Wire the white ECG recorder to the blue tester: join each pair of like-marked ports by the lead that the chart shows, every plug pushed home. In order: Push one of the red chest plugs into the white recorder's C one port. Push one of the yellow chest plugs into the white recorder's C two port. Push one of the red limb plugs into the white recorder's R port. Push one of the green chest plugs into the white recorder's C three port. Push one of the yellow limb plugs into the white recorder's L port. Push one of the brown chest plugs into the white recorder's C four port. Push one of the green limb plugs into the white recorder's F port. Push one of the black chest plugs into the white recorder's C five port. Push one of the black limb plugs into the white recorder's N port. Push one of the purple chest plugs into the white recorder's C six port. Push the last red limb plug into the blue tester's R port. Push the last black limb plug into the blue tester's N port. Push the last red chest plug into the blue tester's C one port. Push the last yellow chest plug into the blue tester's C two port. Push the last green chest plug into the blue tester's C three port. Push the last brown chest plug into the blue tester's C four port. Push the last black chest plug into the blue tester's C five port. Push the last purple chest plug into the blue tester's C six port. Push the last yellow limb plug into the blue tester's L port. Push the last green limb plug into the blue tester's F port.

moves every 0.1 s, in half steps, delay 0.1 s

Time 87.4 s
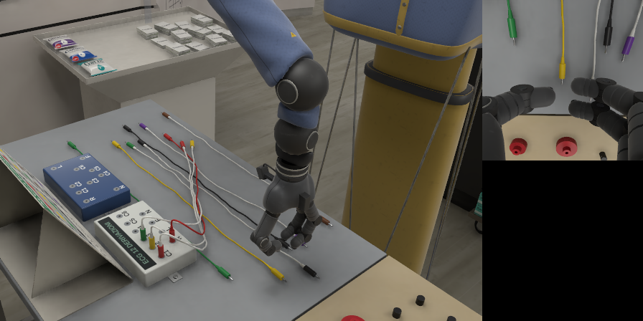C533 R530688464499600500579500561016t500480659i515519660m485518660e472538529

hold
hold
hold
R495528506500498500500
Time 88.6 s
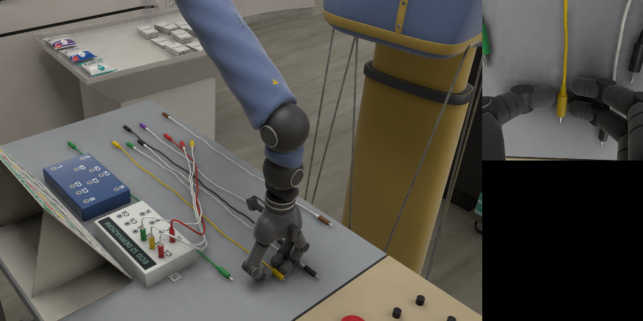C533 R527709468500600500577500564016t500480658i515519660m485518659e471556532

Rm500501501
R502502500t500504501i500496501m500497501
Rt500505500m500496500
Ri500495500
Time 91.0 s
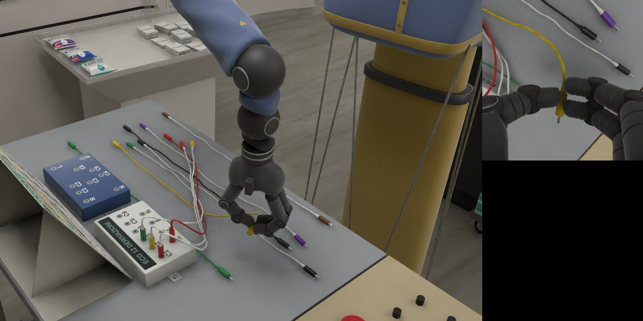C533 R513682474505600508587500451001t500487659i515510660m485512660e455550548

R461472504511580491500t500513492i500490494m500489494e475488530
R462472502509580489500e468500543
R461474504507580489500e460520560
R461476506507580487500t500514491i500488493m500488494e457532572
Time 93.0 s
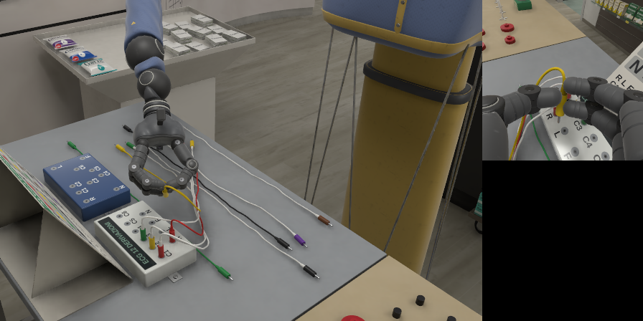C533 R467669484510545411401500489001t500487659i515510661m485512660e440597663

R489538507456536500500
R500554504452530501500
R506560503453526503500
R508554503459522506500
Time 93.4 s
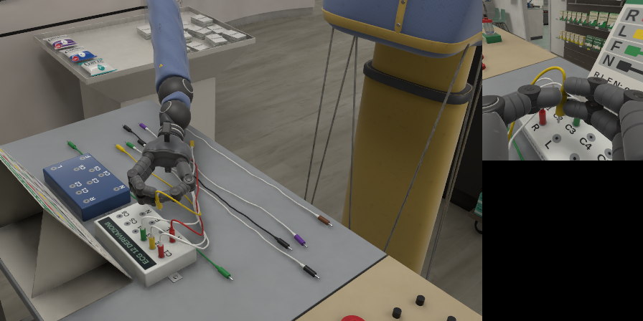C533 R464678485490516402401501511001t500487659i515510661m485511660e453618667

R508538501471514507500
R508518499485508505500e530542485
Re509516489
R506500499498502502500
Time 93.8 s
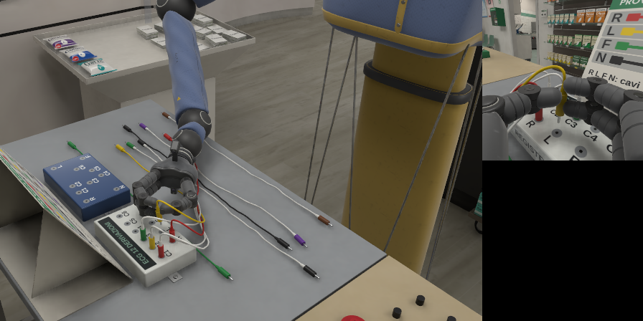C533 R464683486483504402401500517001t500487659i515510661m485511660e460628664

hold
hold
R502496500
hold
R504508502
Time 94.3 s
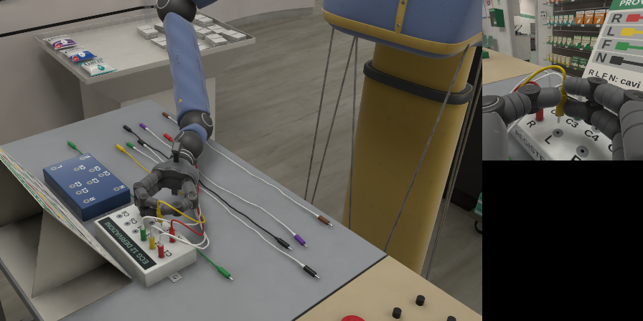C533 R464683486483503402401500517001t500487659i515510661m485511660e461628664

R504520504
R504520502
R502512496
R503506492
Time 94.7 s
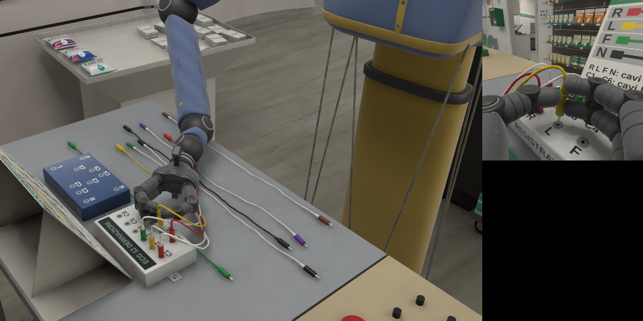C533 R464687486483503402401500517001t500487659i515510661m485511660e462630663

R501506492
R500506496
R502510500
R505512507502500504500
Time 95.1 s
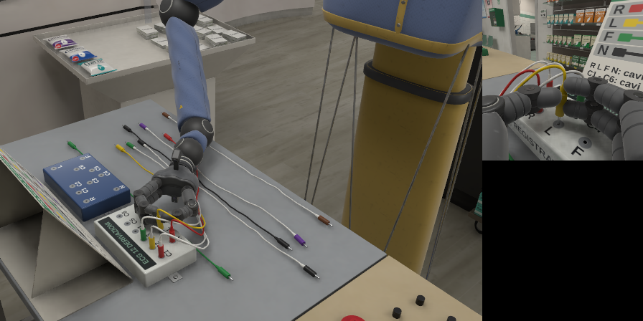C533 R464688485483503402401500517001t500487659i515510661m485511660e463631663

R509510511501500508500e500498502
R509508511501500508500
Rt500519486i500484490m500483490
hold
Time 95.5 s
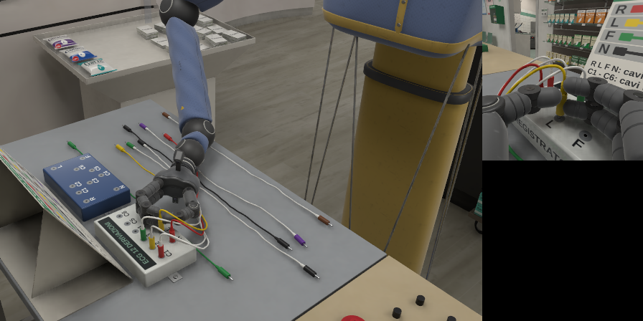C533 R465689486483503402402495517001t500487660i515510661m485512661e463631662

hold
R504508504
R504514504
R503520506
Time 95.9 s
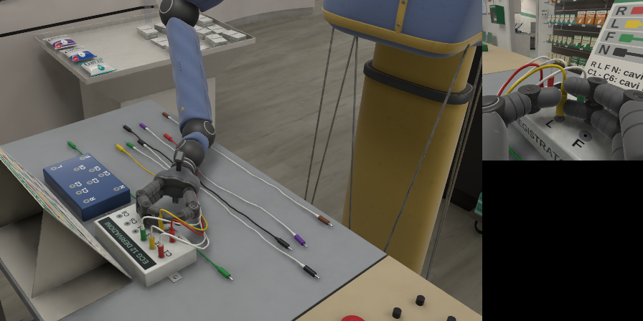C533 R465689486483502402402495517001t500487660i515510661m485511661e463631662

R504524504
R504526504
R504522504
hold
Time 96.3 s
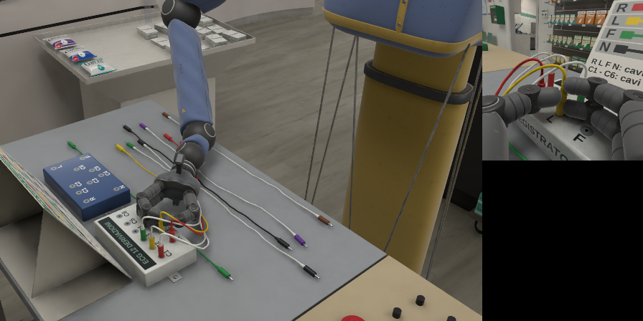C533 R465691486483502401402495517001t500487660i515510661m485511661e464632662

hold
R504512504
R504506504
R504504504
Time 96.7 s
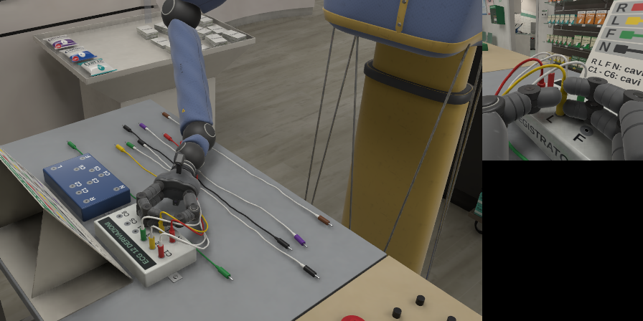C533 R465691486483502402402495517001t500487660i515510661m485511661e464632662

hold
hold
Rt500517488i500486491m500485491
Rt500507494i500496495m500495495
Rt500495498i500507499m500505498
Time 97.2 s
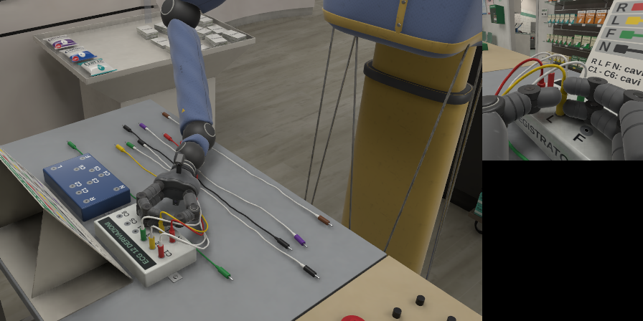C533 R465691486483502402402495517001t500487660i515510660m485512661e464632662

Rt500491499i500510499m500509499
Rt500490500i500511501m500509500
Rt500493501i500507501
Rt500498500i500502500m500502500
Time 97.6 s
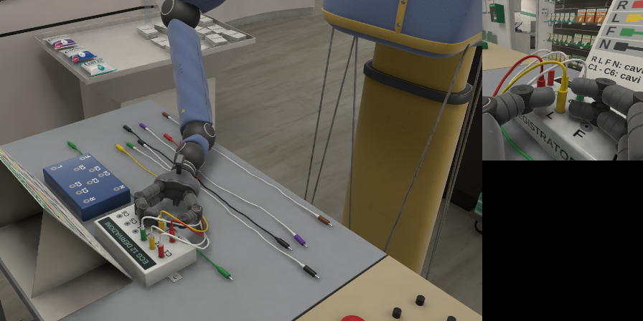C533 R465692487483503402402495517020t500478658i515520660m485520660e464632663

hold
R504494504
R505492515
R506490523
R508490525
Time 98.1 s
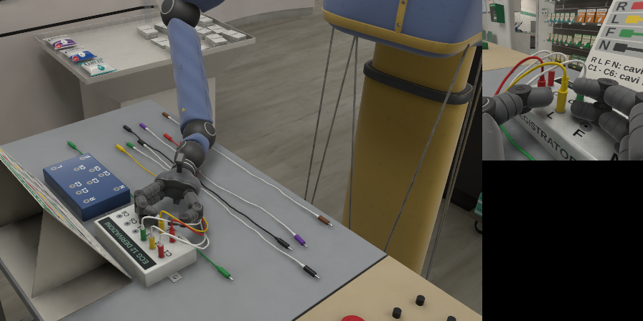C533 R465691489483503402402495517020t500478658i515521660m485521660e463631665

R506492519e493490511
hold
hold
hold
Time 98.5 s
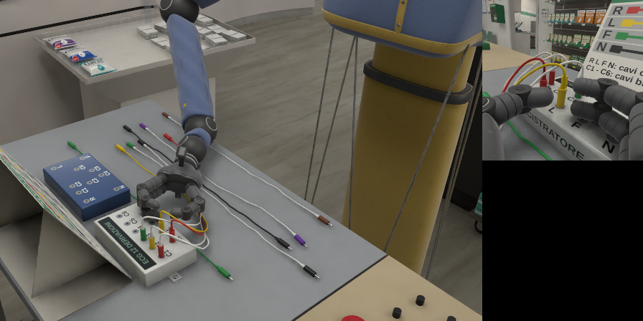C533 R466690492483503402402495517020t500478658i515521660m485521660e462630667

hold
R503472508508500499500t500502500
R504442517518500498500t500505498i500497499m500497499
R504410522529500495500t500502500i500499500m500499500
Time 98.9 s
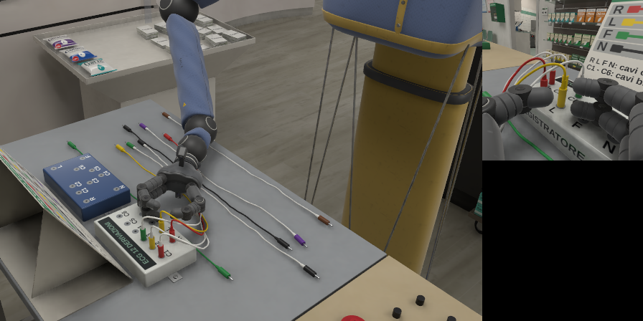C533 R466687493482507402402495517019t500479658i515520660m485521660e459624670

R510398525535498493500t500505499i500496499m500496499e437392544
R520406524539486496500t500507497i500494498m500494498e432378536
R528424521539474496500t500499500i500499500m500499500e437378524
R536442518540464498500t500496502i500502501m500501501
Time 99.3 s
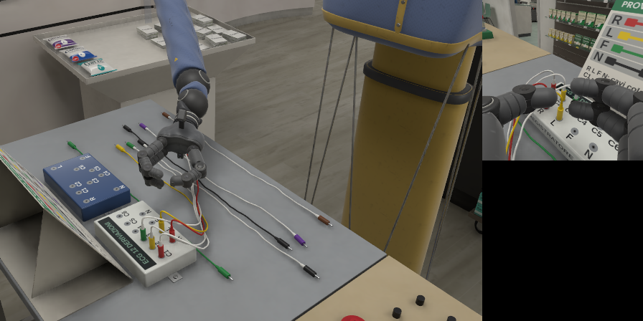C533 R469669498488531406401495511008t500485656i515516658m485516658e447602678

R545464512540454500500i500503502
R553484509540444502500m500502501
R558492506540440506500
R560492504541438510500e457448407
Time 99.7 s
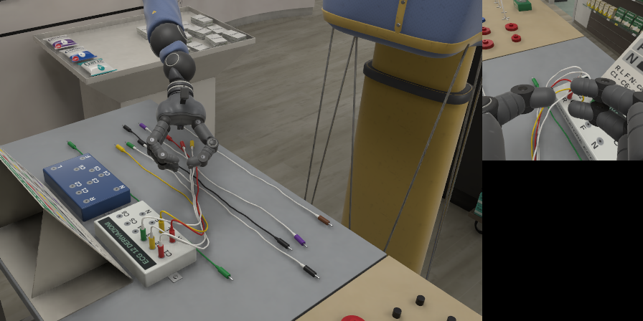C533 R480664500517555418403495477016t500480659i515518660m485518660e438587671

R564492502541438514500e457452381
R564492502538436520500e464456360
R570492503538434524500e469456342
R574490501535432528500
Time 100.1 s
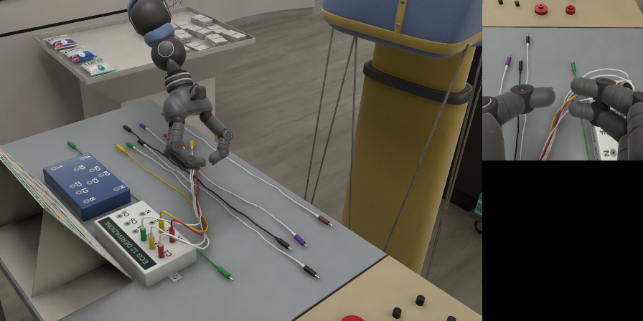C533 R493663502539576448423496436016t500480659i515518660m485519660e431579645

R574494501531430531500
R574496503525428535500
R572500503519428534500e515454323
R572502503515426530500e524456334
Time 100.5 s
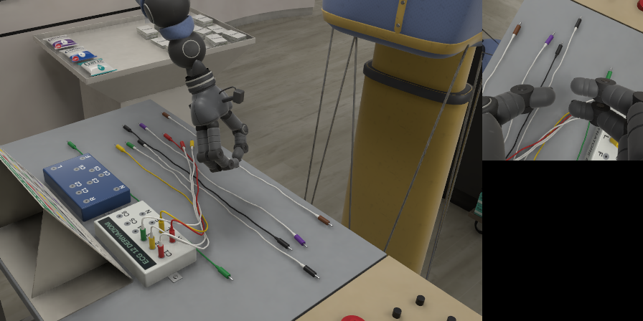C533 R508664504537591482464496407016t500480659i515518660m485519660e430570610

R568506503509424527500e533466348
R566510504504422522500e537476369
R562512506502424516500e537482389
R558514506501426512500e538482401
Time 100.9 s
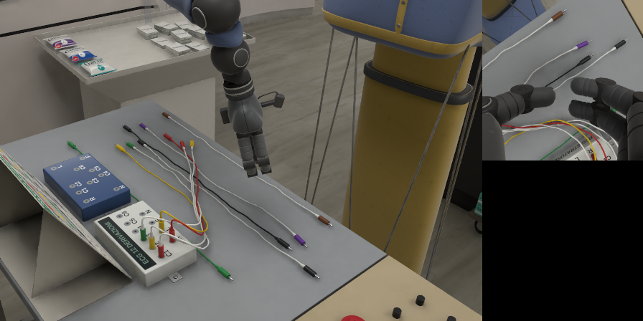C533 R521666505523597503519498402016t500480659i515518660m485519660e437565583

R554516503497428510500e538446401
R554516503497428510500e541402393
R554514503495426508500e549388392
R554516505495424506500e553430407
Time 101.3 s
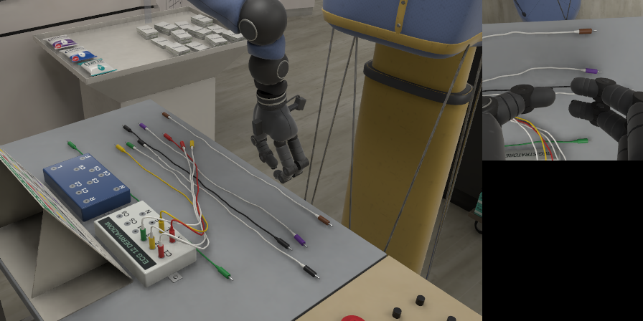C533 R532670506512599510567500426016t500480659i515518660m485519660e446548560

R556516507493422505500
R555516509494424503500
R555516509494424503500
R554518507492422501500e545500448
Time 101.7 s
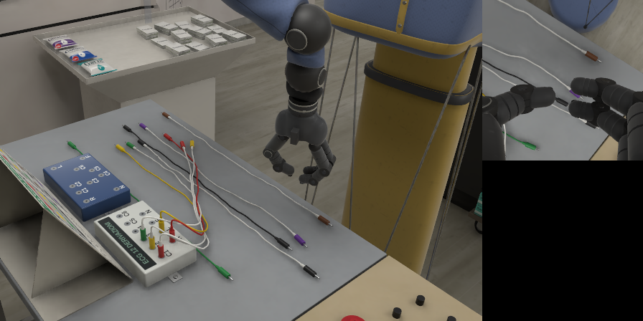C533 R543674508503599510596500473016t500480659i515518660m485519660e457545546

R556518507492422501500e541500454
R556518507492424499500e536504461
R556520507492424497500e533508467
R552522507492424495500e524516478
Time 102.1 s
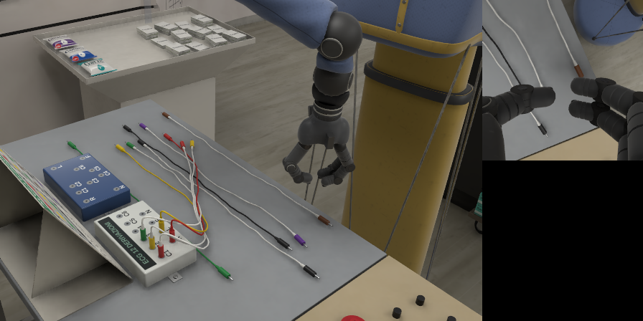C533 R554678509498600504595500530016t500480659i515518660m485519660e466545536

R543530508492438495500e511542495
R526546505496464498500e502558504
R510546501e502546504
R504526500498498500500e502524504
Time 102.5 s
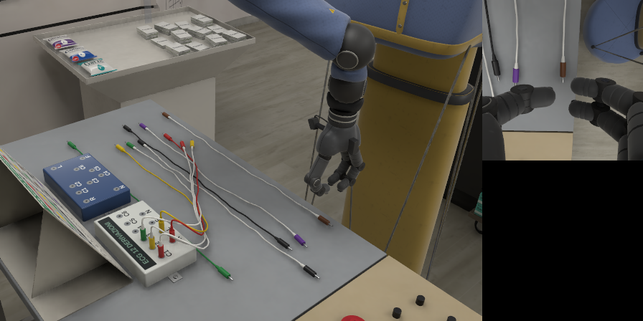C533 R561686510500600500578500563016t500480659i515518660m485519660e468554534

hold
hold
hold
R495526508500498500500
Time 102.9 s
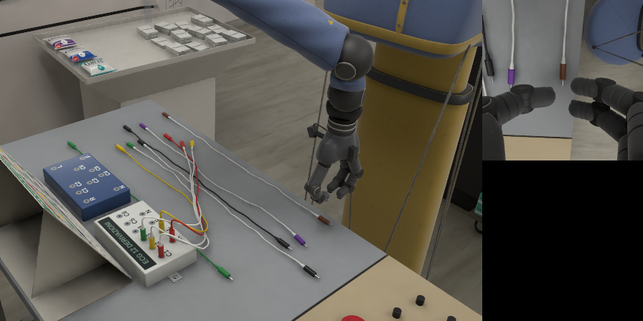C533 R561688510500600500577500563016t500480659i515518660m485519660e468555534

R488558515500496500500
R486578519500496500500
R488578517500496500500
R493564511e499544514
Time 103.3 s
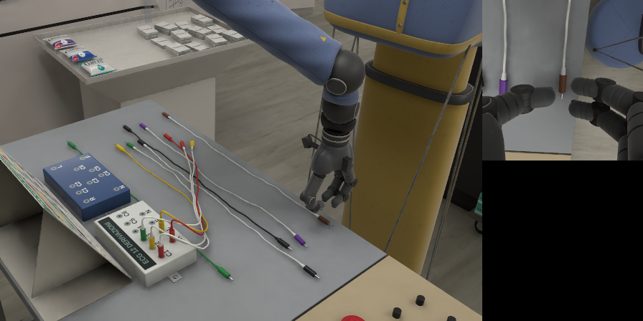C533 R558701513500600500576500565016t500480659i515518660m485519660e467566538

R499544506
R502520500
hold
hold
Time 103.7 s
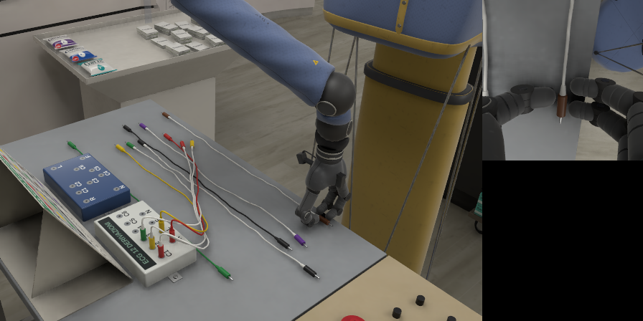C533 R558709514500600500575500566015t500480658i515518659m485518659e467569539

Rt500505501i500496501m500496501
hold
Ri500496501
Rt500503501i500496501m500496501
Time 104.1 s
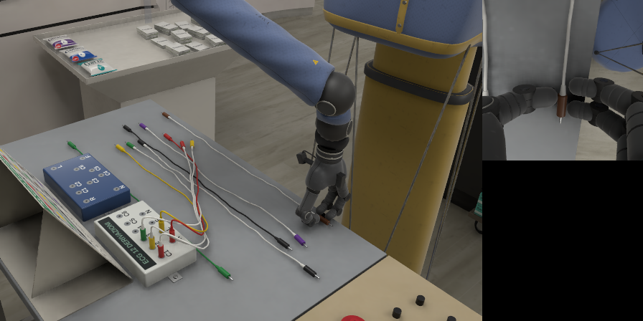C533 R558709514500600500575500566008t500484658i515515659m485515659e467569539

Rt500503501i500496501m500496501
Rt500498500i500496500m500501500
Rt500502498i500498499m500498499
Rt500503498i500498499m500497499
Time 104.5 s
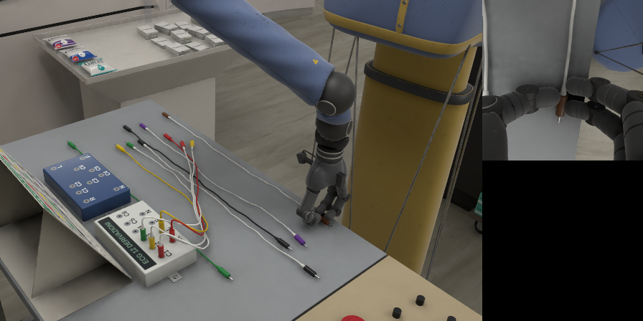C533 R558709514500600500575500566005t500485658i515512660m485513660e467569539

R502494500
R502474500
R499450506500512500500
R493430513500534500500
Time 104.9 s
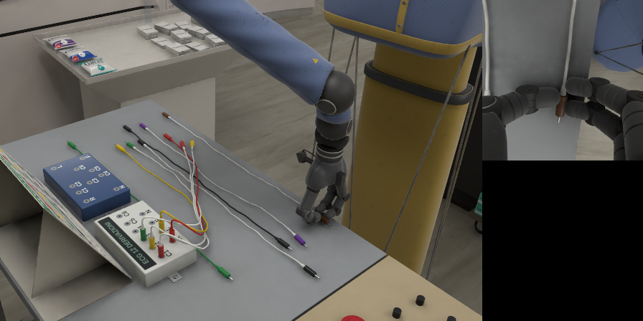C533 R558705514500600500576500565004t500486658i515512660m485513660e466566539

R484424519500556500500e470458523
R476426520502570502500
R463434510504578502500
R450448497508582501500
